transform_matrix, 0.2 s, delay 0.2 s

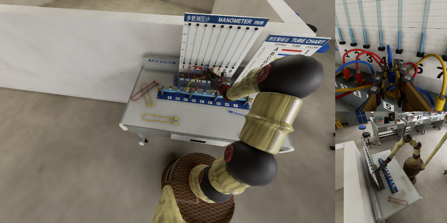R 752 -42 161, 91 36 -19, 37 -93 2, 12. Base. Camera 43 196 755, 49 5 -87, 10 -100 0
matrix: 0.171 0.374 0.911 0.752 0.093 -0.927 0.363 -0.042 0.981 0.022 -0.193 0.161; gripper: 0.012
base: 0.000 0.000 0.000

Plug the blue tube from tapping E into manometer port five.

matrix: 0.172 0.374 0.911 0.752 0.092 -0.927 0.363 -0.042 0.981 0.021 -0.194 0.140; gripper: 0.000
